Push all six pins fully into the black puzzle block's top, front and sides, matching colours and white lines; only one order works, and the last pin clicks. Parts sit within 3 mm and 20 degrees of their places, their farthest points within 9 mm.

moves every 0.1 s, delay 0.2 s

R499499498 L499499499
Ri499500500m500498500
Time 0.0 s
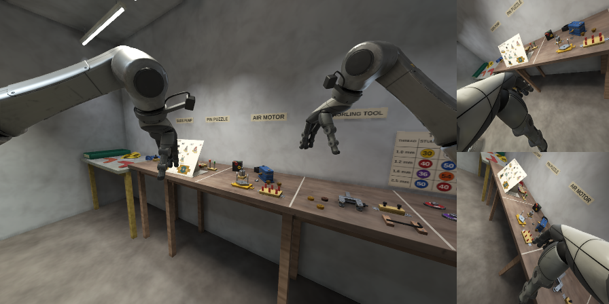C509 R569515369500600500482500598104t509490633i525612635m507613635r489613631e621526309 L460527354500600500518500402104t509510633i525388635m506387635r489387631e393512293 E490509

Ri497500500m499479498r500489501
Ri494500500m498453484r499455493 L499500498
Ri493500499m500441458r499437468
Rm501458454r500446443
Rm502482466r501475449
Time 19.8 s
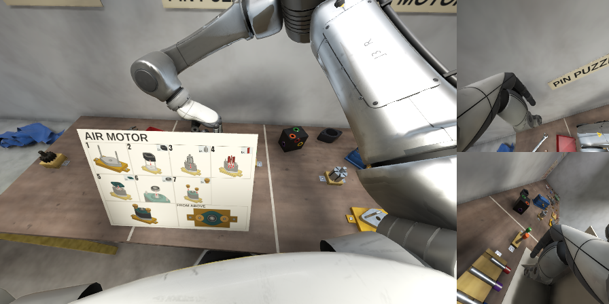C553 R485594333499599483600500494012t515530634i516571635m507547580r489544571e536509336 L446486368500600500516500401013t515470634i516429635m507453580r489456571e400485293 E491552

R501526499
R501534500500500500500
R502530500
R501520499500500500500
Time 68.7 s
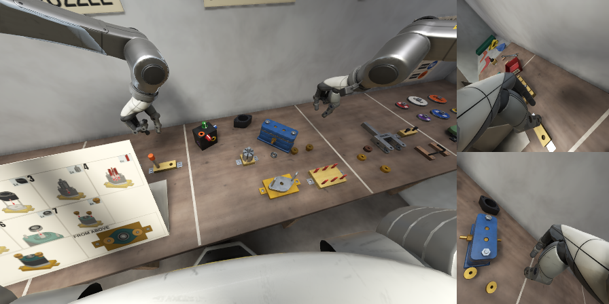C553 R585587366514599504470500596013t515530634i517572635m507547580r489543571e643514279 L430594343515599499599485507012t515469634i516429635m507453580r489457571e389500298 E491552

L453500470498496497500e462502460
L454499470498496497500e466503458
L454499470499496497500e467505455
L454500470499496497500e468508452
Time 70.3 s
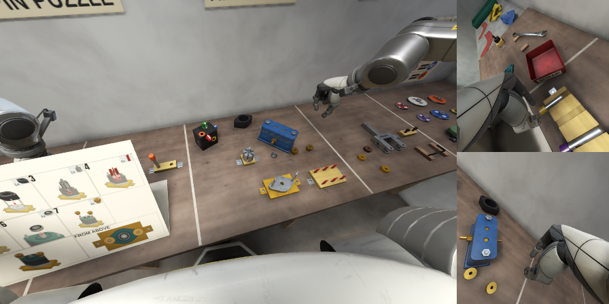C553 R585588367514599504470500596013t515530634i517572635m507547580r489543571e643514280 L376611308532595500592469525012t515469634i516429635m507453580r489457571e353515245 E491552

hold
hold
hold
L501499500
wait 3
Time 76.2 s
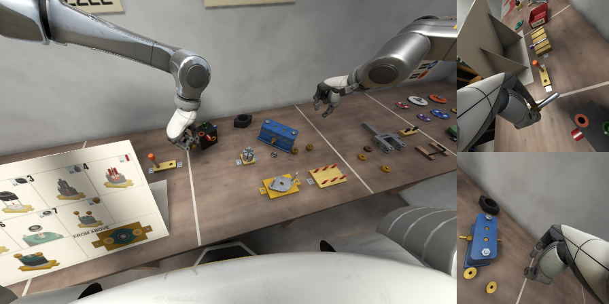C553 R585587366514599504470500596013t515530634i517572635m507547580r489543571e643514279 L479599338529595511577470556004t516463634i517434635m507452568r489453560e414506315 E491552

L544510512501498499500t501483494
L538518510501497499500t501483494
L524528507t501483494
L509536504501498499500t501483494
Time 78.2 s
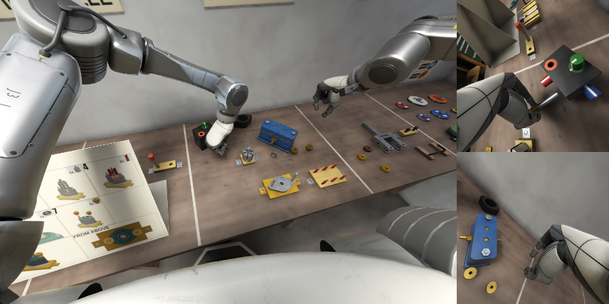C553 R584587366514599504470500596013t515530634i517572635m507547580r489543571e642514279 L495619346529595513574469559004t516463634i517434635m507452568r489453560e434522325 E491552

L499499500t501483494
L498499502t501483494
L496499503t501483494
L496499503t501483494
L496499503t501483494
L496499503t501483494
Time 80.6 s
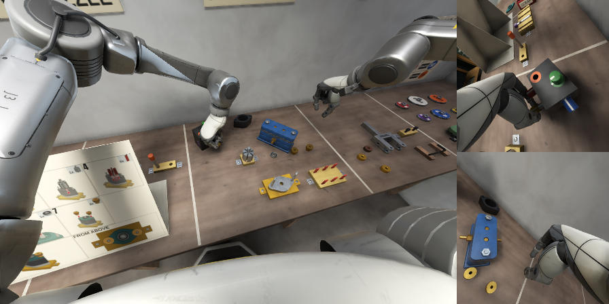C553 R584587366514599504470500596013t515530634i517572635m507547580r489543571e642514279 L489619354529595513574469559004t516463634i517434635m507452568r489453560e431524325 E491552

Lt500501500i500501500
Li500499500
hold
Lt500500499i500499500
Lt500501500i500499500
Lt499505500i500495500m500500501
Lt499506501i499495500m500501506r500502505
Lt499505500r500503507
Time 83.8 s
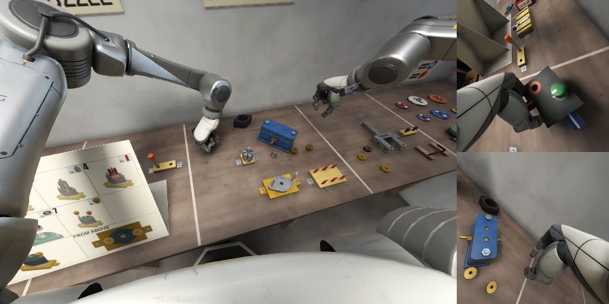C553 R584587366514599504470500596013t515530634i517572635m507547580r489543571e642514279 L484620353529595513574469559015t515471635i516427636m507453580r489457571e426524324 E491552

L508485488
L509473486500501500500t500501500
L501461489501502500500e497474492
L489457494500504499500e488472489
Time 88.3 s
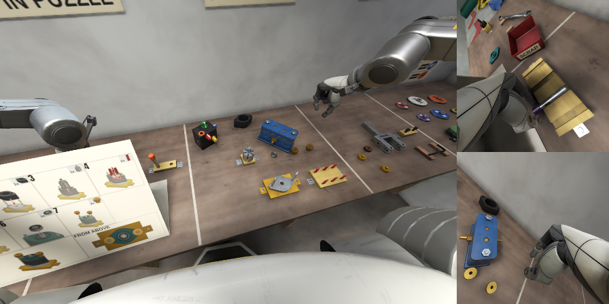C553 R585587367514599504470500596013t515530634i517572635m507547580r489543571e643514279 L398621314539592500589463525012t515469634i517429636m507453580r489457571e357517265 E491552

L500500499
Li500502500
Lt500496501i500505500
Li500506500
Li500506500
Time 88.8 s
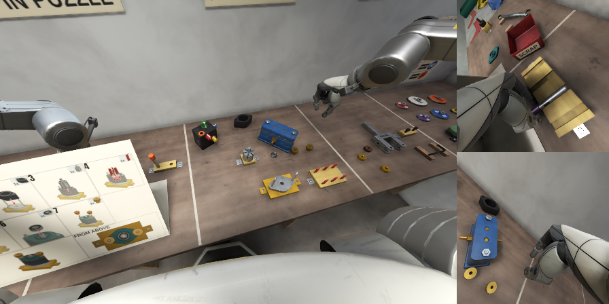C553 R585587367514599504470500596013t515530634i517572635m507547580r489543571e643514279 L398621314539592500589463525009t515468634i517432636m507453580r489457571e357517265 E491552

Lt501494500i501505500
Lt501494498i501505498
Lt501487496i502511496m500500497r500500497
Lt501484494i502516494
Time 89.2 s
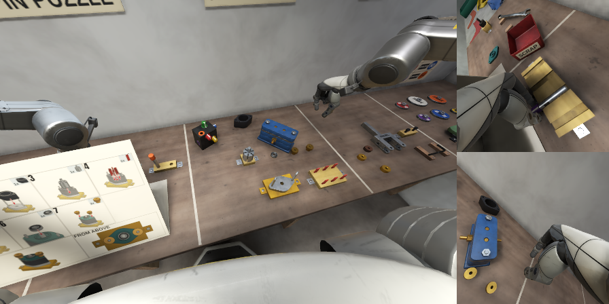C553 R585587367514599504470500596013t515530634i517572635m507547580r489543571e643514279 L398621314539592500589463525005t516465635i517435636m507453580r489457571e357517265 E491552

Lt501483494m500500496r500500497
Lt502483494i503517494m500500497r500500497
Lt501483494m500500497r500500497
Lt501483495m500500497r500500497
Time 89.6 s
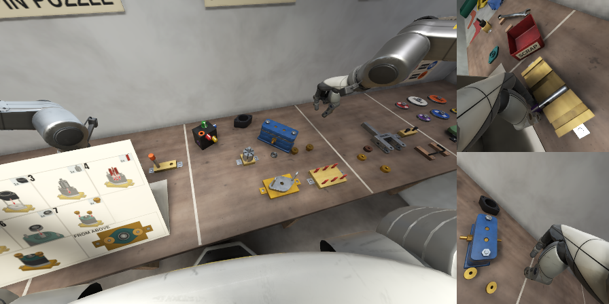C553 R585587367514599504470500596013t515530634i517572635m507547580r489543571e643514279 L398621314539592500589463525004t516464634i517436635m507453576r489456568e357517265 E491552

Lt501483495m500500497r500499497
L500498499t501483495m500500497r500499497
L500494499t501483494m500500497r500499497
L501488501500501500500t501483494m500500497r500499497
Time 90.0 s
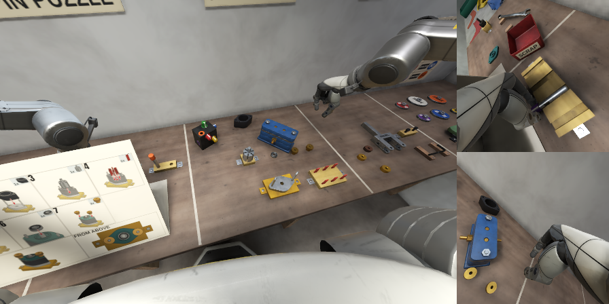C553 R585587367514599504470500596013t515530634i517572635m507547580r489543571e643514279 L398621314539592500589463525004t516464634i518435635m507453572r489456564e357517265 E491552

L504482509500505500500t501483494m500500497
L508480520501509500500t501483494m500499498r500499499
L512487531500513500500t501483494m500499498r500499499e513492525
L515495540500517500500t501483494m500499499
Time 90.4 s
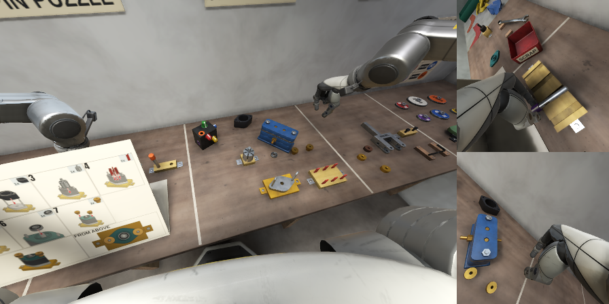C553 R585587367514599504470500596013t515530634i517572635m507547580r489543571e643514280 L400614320539592496591462516004t516464634i518435635m507452568r489454561e358515266 E491552

L517499543501519500500t501484494
L518500541501519500500t501484494
L520499537501518500500t501483495
L523499531501518500500t501483495
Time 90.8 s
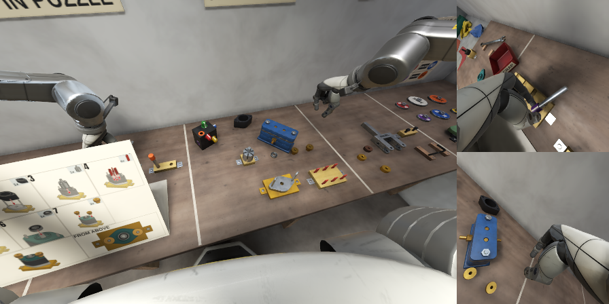C553 R585587367514599504470500596013t515530634i517572635m507547580r489543571e643514279 L406614335536592487593463494004t516464634i518436635m507452568r489454560e366515280 E491552

L528499522501519500500t501483495
L533500513502519500500t502483494e518500522
L537499503502519499500t502483494e518498519
L541499495501519499500t502483494e518497518
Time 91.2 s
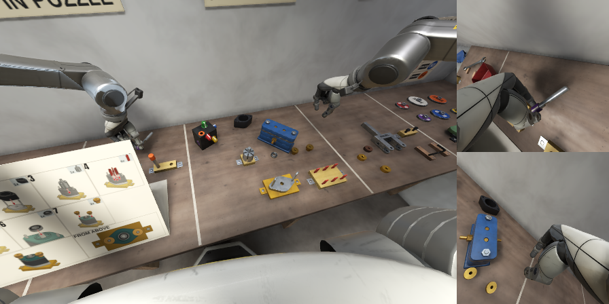C553 R585587366514599504470500596013t515530634i517572635m507547580r489543571e643514279 L418614346531592478587463468004t516464634i518435635m507452568r489454560e374515292 E491552

L543499491501519500500t502484495e520497519
L544499489500518500500t502484495e521498519
L544502489500518499500t502484495e522501519
L541505490500518499500t502484494e524503520
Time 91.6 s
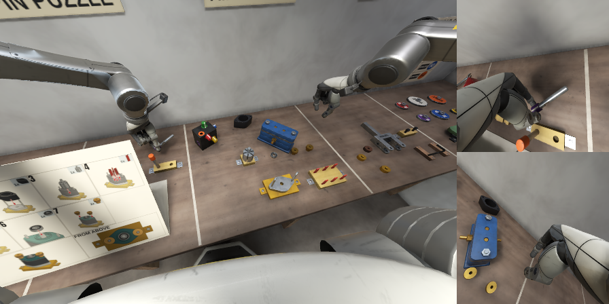C553 R585587367514599504470500596013t515530634i517572635m507547580r489543571e643514279 L436614343524592470575463445004t516464634i518435635m507452568r489454560e382514299 E491552

L530512496500513499500t502483494
L517519502500507499500t502483494
L508516504t502484495
L504508503
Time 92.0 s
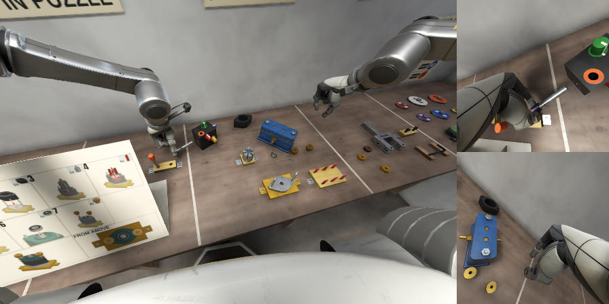C553 R585587367514599504470500596013t515530634i517572635m507547580r489543571e642514279 L449619341518592466562462431004t516464634i518435635m507452568r489454560e390516307 E491552

L502501502501500500500
hold
hold
hold
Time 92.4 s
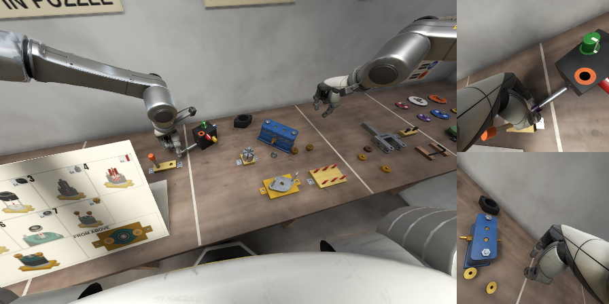C553 R585587366514599504470500596013t515530634i517572635m507547580r489543571e643514279 L451621343518592466562462431004t516464634i518436635m507452568r489454560e392518309 E491552

hold
hold
L499499498
L498499498
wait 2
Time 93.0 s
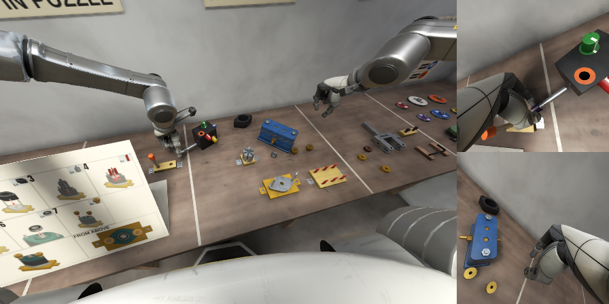C553 R585587366514599504470500596013t515530634i517572635m507547580r489543571e643514279 L451621342518592466562463431004t516464634i518436635m507452568r489454560e392518308 E491552

hold
L501499500500499500500
L503499501
L503499502
L503499502
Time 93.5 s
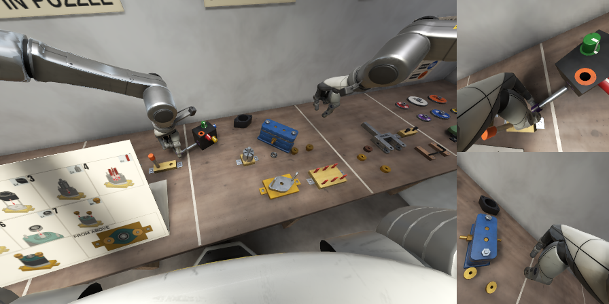C553 R585587366514599504470500596013t515530634i517572635m507547580r489543571e643514279 L451621343518592466562463431004t516464634i518436635m507452568r489454560e392518309 E491552

L503499502
L504499502
L503500502
L502500502
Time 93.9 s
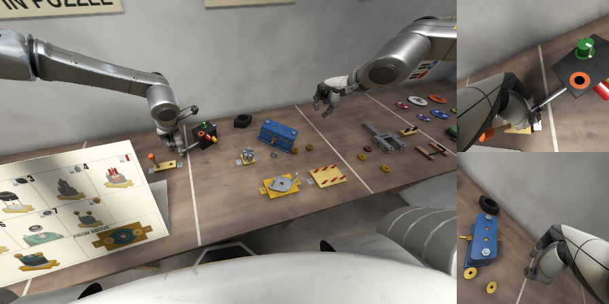C553 R585587366514599504470500596013t515530634i517572635m507547580r489543571e643514279 L453621344518592466562463431004t516464634i518436635m507452568r489454560e394518310 E491552

L501499501
hold
L500499499
hold
hold
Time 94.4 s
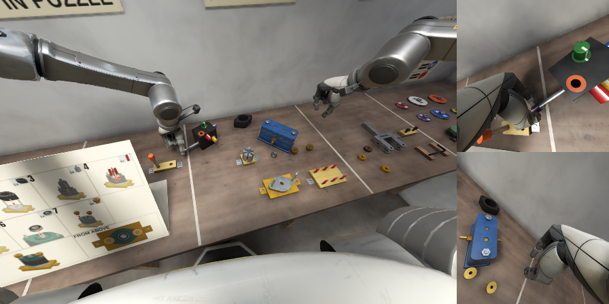C553 R585587367514599504470500596013t515530634i517572635m507547580r489543571e643514279 L454621345518592466562463431004t516464634i518436635m507452568r489454560e394519311 E491552

hold
L502499501
L504499503
L506499504
L506499505
L506499505
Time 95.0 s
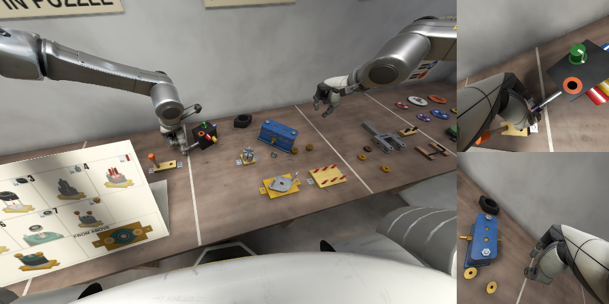C553 R585587367514599504470500596013t515530634i517572635m507547580r489543571e643514279 L455621346518592466562462431004t516464634i518436635m507452568r489454560e396519312 E491552

L506500505
L507500505
L507499505
L506499505
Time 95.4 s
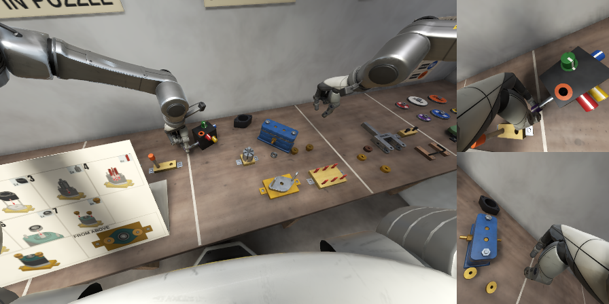C553 R585587366514599504470500596013t515530634i517572635m507547580r489543571e643514279 L459621349518592466562462431004t516464634i518436635m507452568r489454560e399520314 E491552

L506499505
L507499505
L507499505
L506499505
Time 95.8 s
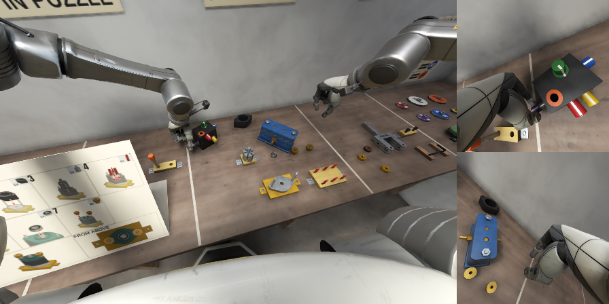C553 R585587366514599504470500596013t515530634i517572635m507547580r489543571e643514279 L462621352518592466562462431004t516464634i518436635m507452568r489454560e402521315 E491552

L506499505
L506499505
L507499504
L506499504
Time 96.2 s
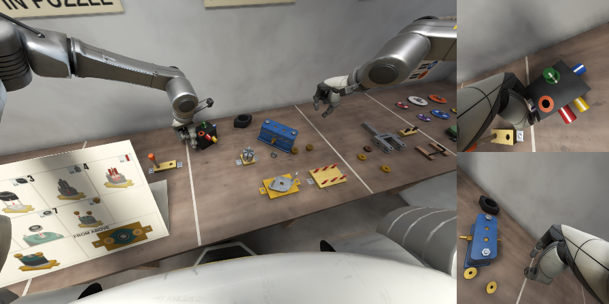C553 R585587366514599504470500596013t515530634i517572635m507547580r489543571e643514279 L464621354518592466562462431004t516464634i518436635m507452568r489454560e404522317 E491552

L505499504
hold
Lt503488496i502513495
Lt501496499i500505499
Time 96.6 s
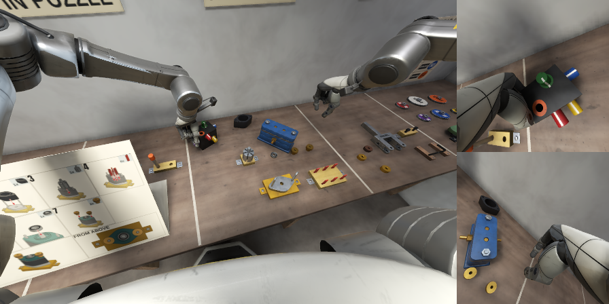C553 R585587366514599504470500596013t515530634i517572635m507547580r489543571e643514279 L466621356518592466562462431004t516464634i517436635m507452568r489454560e406522318 E491552

Lt500501500i500499500
hold
Li500499500
Lt500501500i500499500
Lt500503500i500497500
Lt500504500i500497500
